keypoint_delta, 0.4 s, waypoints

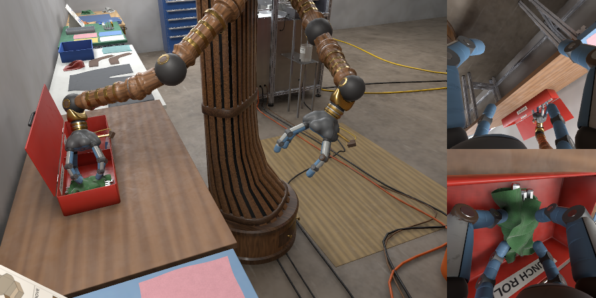R -525 706 1017, 20 83 -53, -47 -39 -79, 70, tips 0 -45 179, 45 0 179, 0 45 179, -45 -1 179. L 232 608 959, -57 81 -15, 28 2 -96, 160, tips 0 89 179, 90 0 179, 0 -90 179, -90 0 179. Base. Camera 1599, -2 51 86, 100 3 0

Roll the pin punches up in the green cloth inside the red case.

R500499499498499495503502503t500501500i500500500m500500500r501501499 L500500500499500504501500496t500500500i501500499m500501500r500500499 B500500500
